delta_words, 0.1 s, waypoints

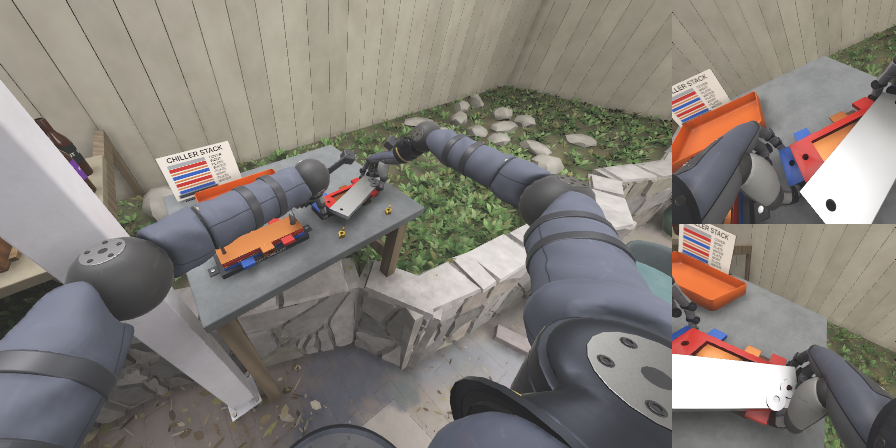R 104 445 643, -25 96 -16, -58 -1 82, 35, tips 16 12 124, 16 79 126, 6 45 63, -10 43 56, -22 42 51. L -52 442 533, 23 96 18, 58 1 -82, 35, tips 15 -12 124, 15 -79 126, 6 -45 62, -10 -43 56, -22 -41 51. Base. Camera 465, 0 69 73, 100 0 0

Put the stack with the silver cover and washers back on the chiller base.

R right 1 up 1 tipaway 0 close 14t501520497i501480497m500500500r500500500l501500500 L left 1 down 1 near 2 tipaway 0 close 16t500480497i502520497m500501501r500500500l501501501 B500500501
